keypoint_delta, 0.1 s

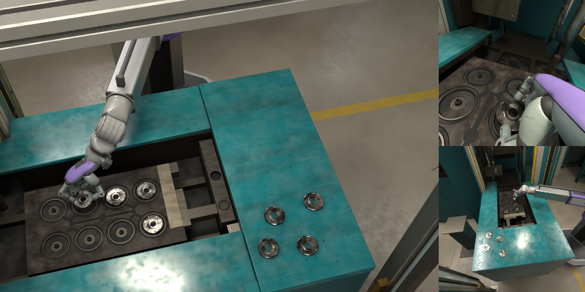R -371 1340 749, 10 90 -43, -99 3 -16, 24, tips 17 17 109, 17 79 106, 7 33 70, -7 29 64, -17 31 57. Base. Camera 1475, 1 82 57, 100 -1 0

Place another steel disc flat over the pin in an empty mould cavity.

R500509501486501497515500501t500521492i503479492m500500500r500500500l501500501 B500500500
